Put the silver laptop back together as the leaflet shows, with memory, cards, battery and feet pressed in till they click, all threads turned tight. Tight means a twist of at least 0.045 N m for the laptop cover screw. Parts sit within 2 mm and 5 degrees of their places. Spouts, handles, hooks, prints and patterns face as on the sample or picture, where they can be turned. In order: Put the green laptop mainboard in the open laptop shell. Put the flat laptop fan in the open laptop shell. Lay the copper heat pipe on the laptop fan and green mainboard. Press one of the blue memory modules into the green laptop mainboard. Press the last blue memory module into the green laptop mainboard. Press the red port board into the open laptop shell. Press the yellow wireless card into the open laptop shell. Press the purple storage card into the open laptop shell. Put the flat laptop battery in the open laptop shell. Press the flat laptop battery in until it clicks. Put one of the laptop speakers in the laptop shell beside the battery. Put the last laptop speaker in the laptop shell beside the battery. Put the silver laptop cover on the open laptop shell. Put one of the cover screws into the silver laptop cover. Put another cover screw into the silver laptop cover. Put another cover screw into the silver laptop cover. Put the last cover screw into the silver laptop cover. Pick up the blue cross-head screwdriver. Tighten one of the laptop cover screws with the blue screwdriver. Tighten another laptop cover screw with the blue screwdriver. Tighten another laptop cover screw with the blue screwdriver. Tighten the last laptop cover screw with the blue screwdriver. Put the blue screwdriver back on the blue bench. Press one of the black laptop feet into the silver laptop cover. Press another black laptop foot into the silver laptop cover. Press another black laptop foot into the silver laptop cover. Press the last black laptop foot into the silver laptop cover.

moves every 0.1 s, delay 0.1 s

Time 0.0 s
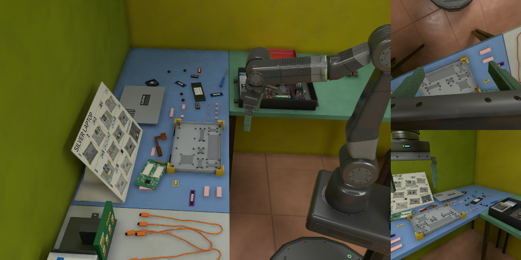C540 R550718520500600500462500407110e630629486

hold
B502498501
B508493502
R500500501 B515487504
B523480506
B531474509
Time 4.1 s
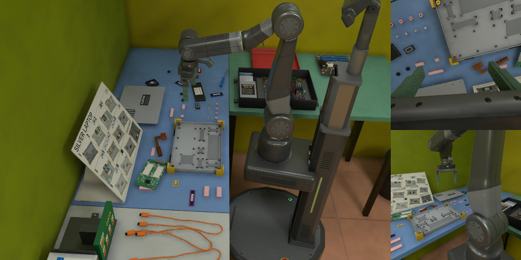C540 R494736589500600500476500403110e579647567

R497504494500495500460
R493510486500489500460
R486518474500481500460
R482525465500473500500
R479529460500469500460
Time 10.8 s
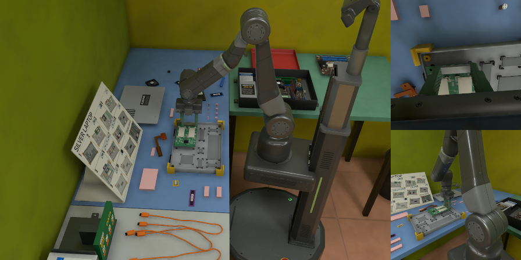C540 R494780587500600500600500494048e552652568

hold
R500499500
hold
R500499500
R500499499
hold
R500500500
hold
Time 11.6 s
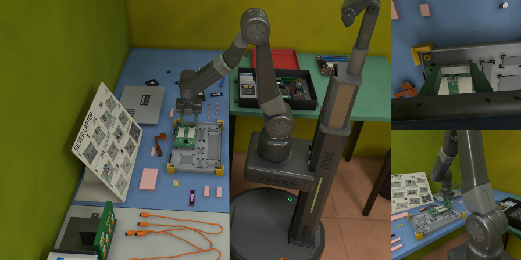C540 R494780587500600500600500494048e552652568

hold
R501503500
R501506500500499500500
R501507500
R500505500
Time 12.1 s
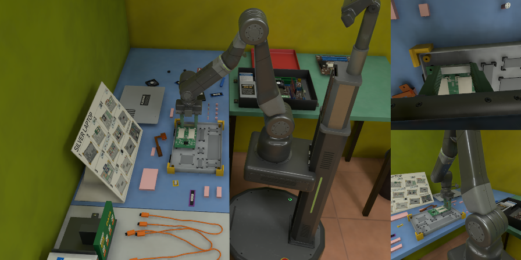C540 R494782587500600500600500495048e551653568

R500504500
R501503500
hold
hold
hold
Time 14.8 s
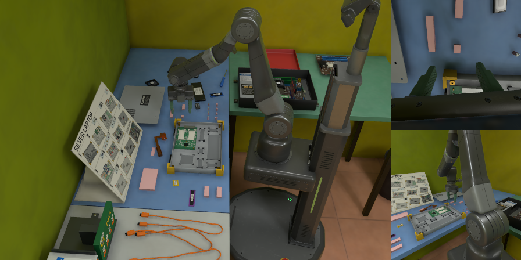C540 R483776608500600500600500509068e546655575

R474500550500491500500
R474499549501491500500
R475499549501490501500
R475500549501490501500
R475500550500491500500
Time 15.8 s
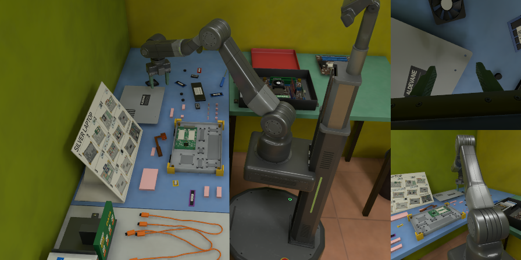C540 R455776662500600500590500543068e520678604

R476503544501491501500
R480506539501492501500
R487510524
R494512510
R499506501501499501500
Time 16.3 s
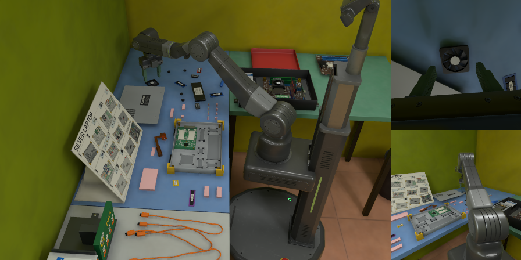C540 R445780681501600499584500554068e509699618

hold
R501499499500500500500
hold
R500499499
hold
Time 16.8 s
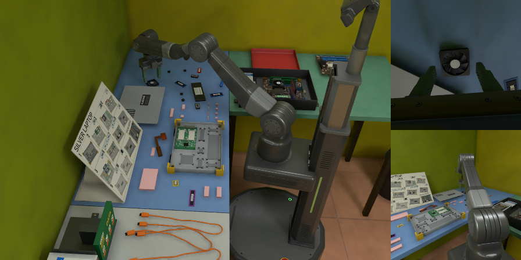C540 R445781682500600500584500555068e509700619

R500500499
R500506499
R500512499501499501500
R500513499
R500510499
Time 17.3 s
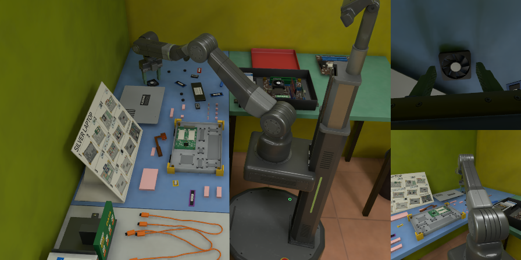C540 R444785682500600500583500555068e508701619

R500506499
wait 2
R501499499500500500460
R501499499500500500460
R501499499500500500460
hold
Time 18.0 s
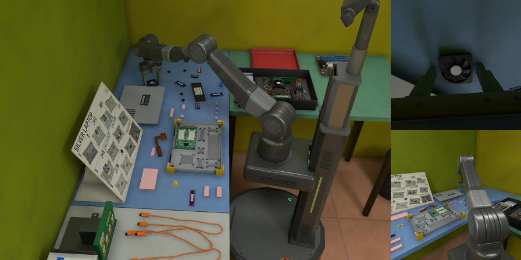C540 R444787682500600500583500555068e508702619

R501499499500500500490
R501499499500500500490
R501499499500500500490
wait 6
R500499498
hold
R501498498
R501498498
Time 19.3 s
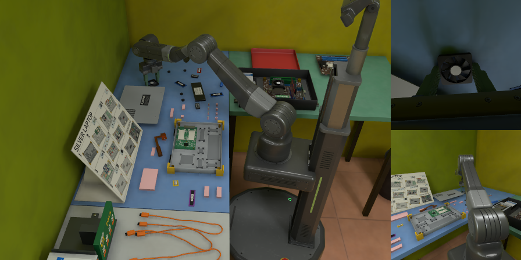C540 R444787681500600500583500555053e508702619

hold
hold
R501489499
R501479497
R505471487500502500500
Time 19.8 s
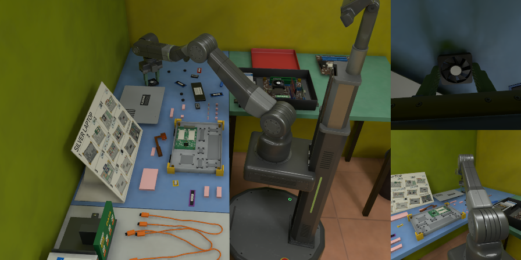C540 R444785681500600500583500555053e508701619

R509472474500504500500
R514481459500505500500
R517493450500506500500
R518499446500507500500
R519499446500507500500
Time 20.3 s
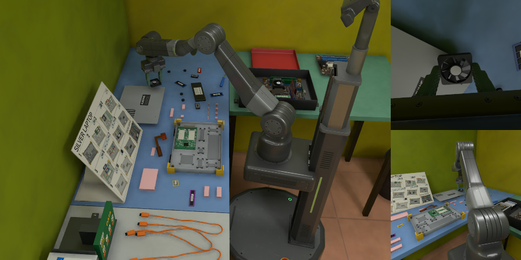C540 R450776663499600500588500548053e515685608

R519499446500507500500
R519499445500507499500
R519499445499507499500
R518499446499507500500
R519499446500507500500
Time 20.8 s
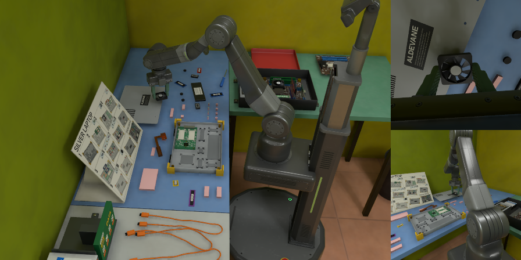C540 R460776634500600500593500536053e525669592

R519499446500506500500
R518499446500506500500
R518500447499507500500
R519500446499507500500
R519499446499507500500
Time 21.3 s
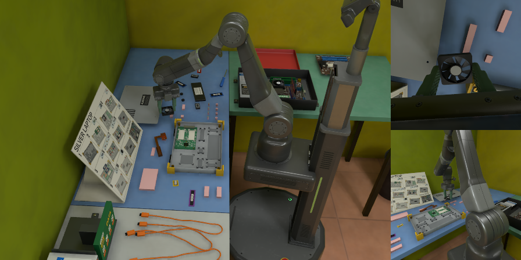C540 R469776605500600501597500524053e535660577

R519499446500507500500
R518500447500507500500
R519500447499507500500
R519499447499507500500
R519499447499507499500
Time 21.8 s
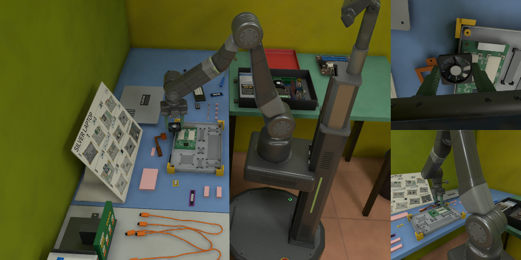C540 R479776576499600501599501511053e545655565

R518500446499507500500
R518500446500506500500
R518500447500506500500
R517502451499506500500
R515505457499506500500
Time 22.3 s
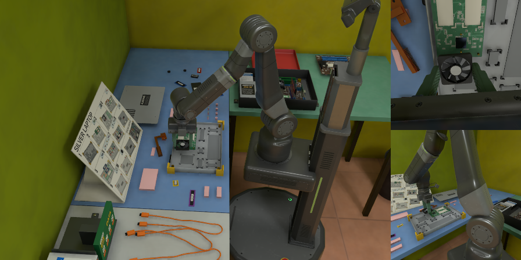C540 R488776548499600501600501499053e553652555

R510509473
R504512488499502500500
R501508497
hold
hold
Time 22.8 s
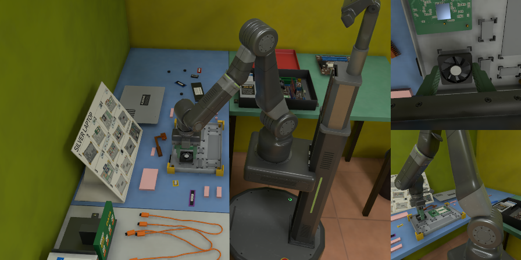C540 R492781537499600500600501493053e553653550

hold
hold
R500500502
hold
R500500502
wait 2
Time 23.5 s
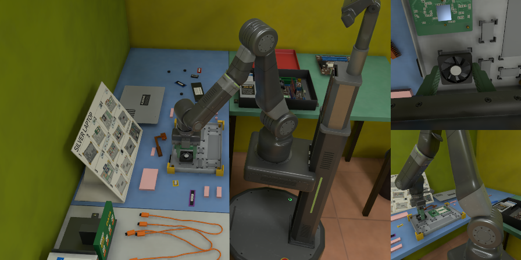C540 R491781538499600500600501494053e553653550

hold
R501503501
R502506501500499499500
R501507501
R500505501
R501504501
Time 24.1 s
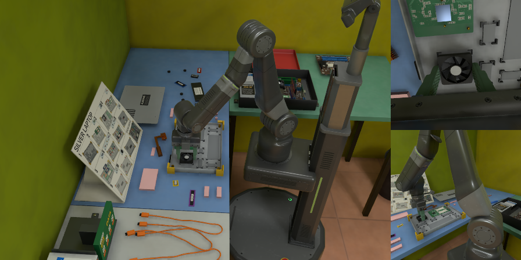C540 R492783538500600500600500494053e551654549

R501503500
hold
R501501500500500500500
hold
hold
R500500500500500500500
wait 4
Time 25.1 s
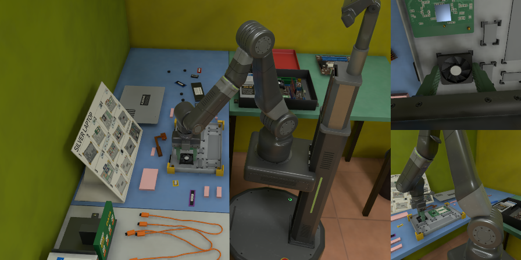C540 R492784538500600501600500494053e550654548

hold
hold
hold
R500500500500500500510
R500500500500500500509
hold
hold
hold
hold
R501499501
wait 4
R501492501
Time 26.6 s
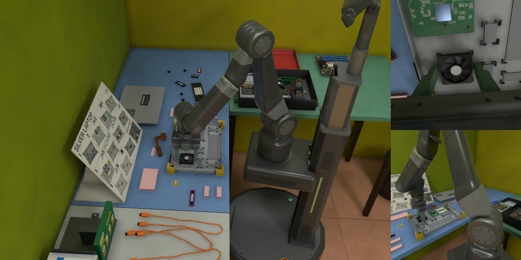C540 R492784538500600501600500494062e550654548

R500484502500502500500
R493480510500510500500
R484481520500520500460
R475488530500530500460
R470496537500536500460
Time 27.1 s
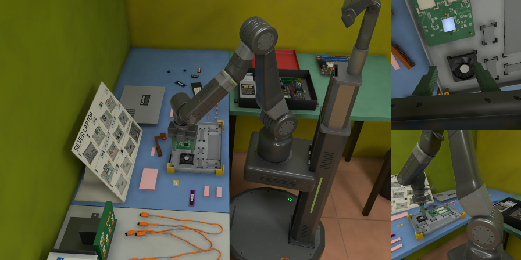C540 R487776544500600500597500474062e553653552

R467500539500539500500
R468500539500539500500
R468499539501538500478
R470500537501537501500
R474500532501532501500
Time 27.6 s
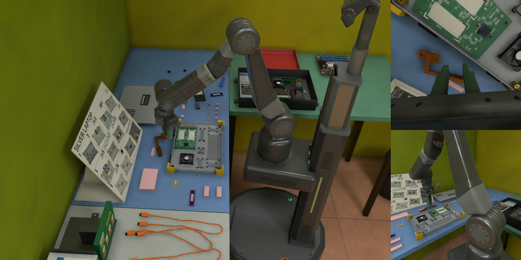C540 R470776564501600500556500417022e541657558

R480501525500525500500
R488504516500515500500
R495508507500507501500
R499505502
R501502500500501500500
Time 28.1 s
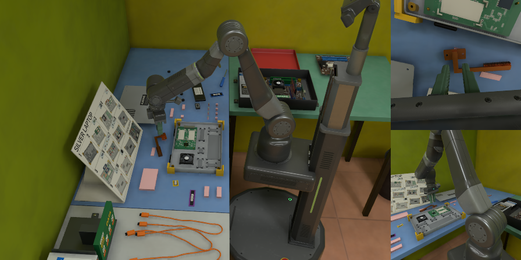C540 R462778574500600500526500404021e533661563

hold
hold
R501499500
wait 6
R502506500501500498500
R502512500502500496500
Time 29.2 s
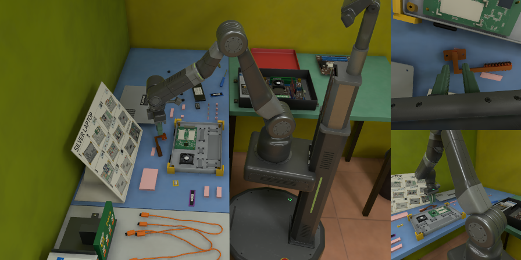C540 R462779574501600500526500403021e532661563

R501515500501500496500
R501513501501500497500
R501508501
hold
R501500500
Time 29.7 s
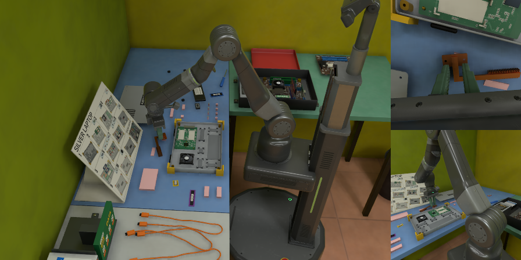C540 R462785574506600502526500403021e526665562

R501500500500500500479
hold
hold
hold
hold
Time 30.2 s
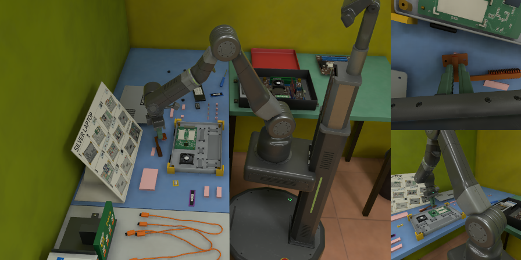C540 R462785574507600502526500403008e526665562

hold
R501492501
R502483500
R506475498500502501500
R511472494499504501500
R524481487499508502500
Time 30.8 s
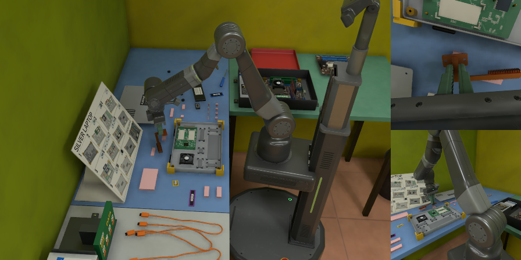C540 R463778573506600502524501403008e530662562

R536492481500513503500
R542498477500515503500
R541500478499515503500
R534504482499512502500
R526507486499509501500
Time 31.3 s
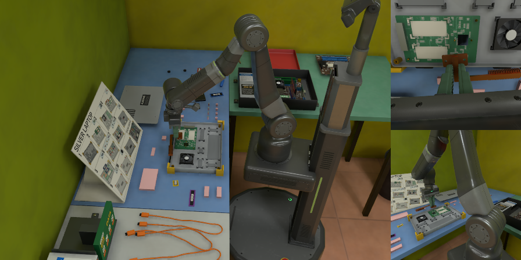C540 R482775563501600501500501400008e548654559

R514510492500505501500
R505510498
R501507500
hold
hold
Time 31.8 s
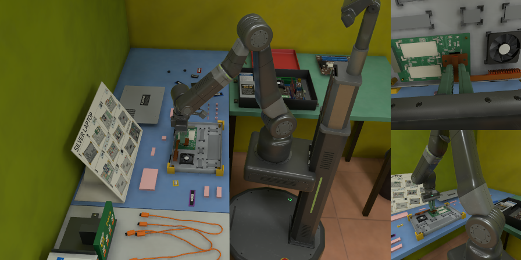C540 R487779560500600501494501400008e550653558

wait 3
R500499501
hold
hold
R500500500
hold
hold
R501503500499500500500
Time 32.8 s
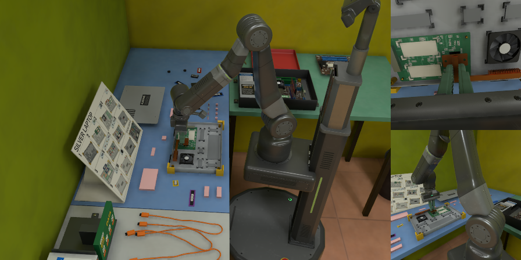C540 R487779560500600501494501400008e550653558

R501506500
R500507500
R500505500
R501504500
R501503500
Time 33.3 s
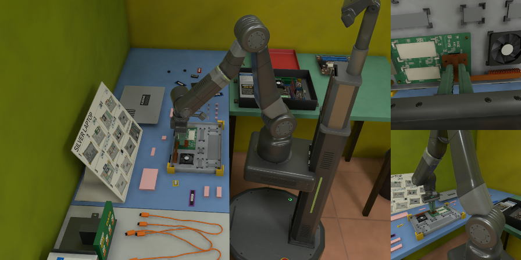C540 R486782560500600500494500400008e548654557

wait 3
R500500500500500500510
R500500500500500500509
hold
R501500501
hold
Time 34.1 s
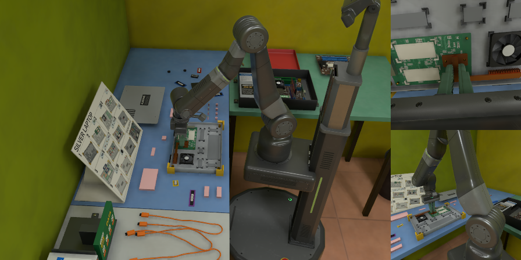C540 R486783560500600500494500400008e547654557

hold
hold
hold
R501490501
R503482505
R510482521500499500500
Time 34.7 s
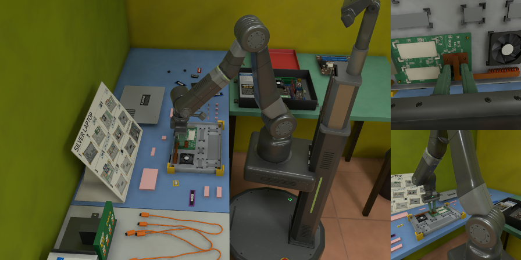C540 R486780560500600500494500400017e548654558

R516488538500497500524
R520494548500496500500
R522498551500496500500
R523499552500496500500
R523500552500496499500
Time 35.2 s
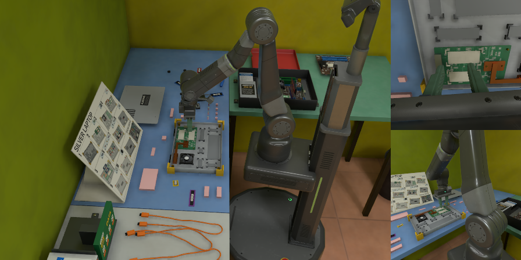C540 R496776582500600499500499400041e557651565

R522500552501496499500
R522500552501496500500
R523500552501495500500
R523500552501495500500
R522500553501496500500
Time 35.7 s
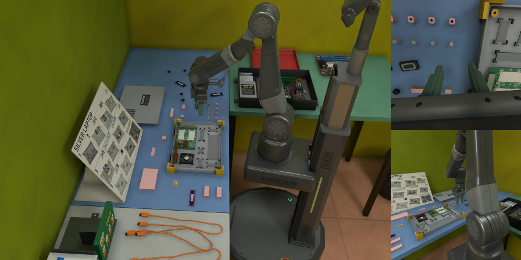C540 R508776609500600499508499400041e560650574

R522500553501496500500
R522500552501496499500
R522500552501496499500
R522501552501496500500
R522501551501496500500
